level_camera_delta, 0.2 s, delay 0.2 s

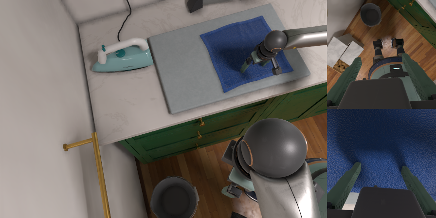R 289 917 531, -5 98 17, 96 0 28, 80. L 101 520 62, 0 100 0, 50 0 87, 80. Camera 1870, -9 93 36, 100 9 0

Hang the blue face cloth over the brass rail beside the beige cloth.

R501503499499501499492 L500500501500500500500
